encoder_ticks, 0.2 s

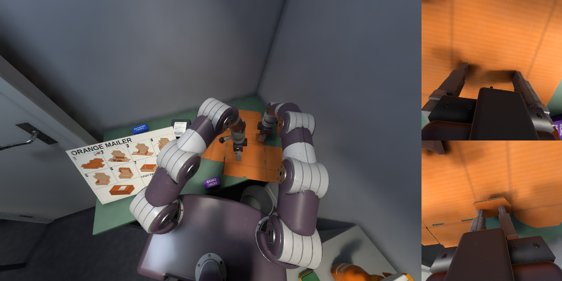R joints 0 56 15 55 -1 54 -91, 588 -188 822, -1 -1 -100, 100 3 -1, 30. L joints -27 51 11 84 19 30 -78, 471 -64 797, 1 -19 -98, -100 -3 0, 94. Torso joints 652. Base. Head 12 54. Camera 11 14 1517, 57 12 -81, 20 -98 0
2044,2686,2224,2678,2041,2659,1011,30,1740,2623,2177,3001,2269,2394,1166,94,652,0,0,2048,2180,2667

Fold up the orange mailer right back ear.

2042,2710,2229,2667,2043,2641,1013,30,1740,2634,2185,2997,2279,2377,1149,94,651,0,0,2048,2179,2667
